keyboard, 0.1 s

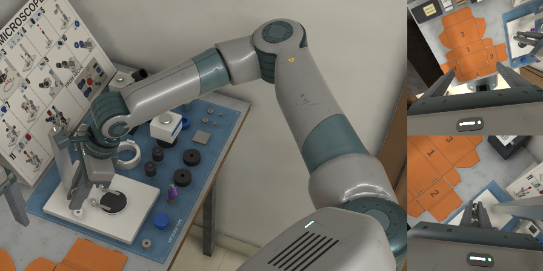R -273 1089 733, -40 91 -13, -30 0 95, 14. L -343 877 494, 0 100 0, 55 0 84, 128. Base. Camera 1969, 0 77 64, 100 0 0

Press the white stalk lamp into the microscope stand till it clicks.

R> f4 s1 x14
